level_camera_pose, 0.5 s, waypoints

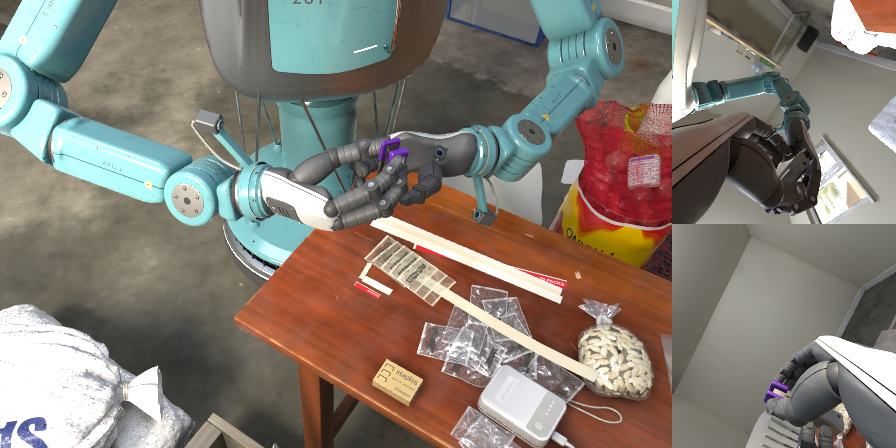R 55 423 468, 87 -32 36, 39 3 -92, 18, tips 15 29 124, 22 62 125, 5 62 124. L 56 477 481, -44 -27 -85, 87 9 -48, 39, tips 15 -20 124, 21 -74 125, 4 -74 125. Camera 725, 0 75 67, 100 0 0
R514606367587468536539503408018t500500500i500500500m500500500 L514619370456473415587509452039t500500500i500500500m500500500

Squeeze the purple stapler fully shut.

R513606368594467506507500400003t504528489i498484495m500490496 L513623371486475404598509484031t500495500i500504500m500504500
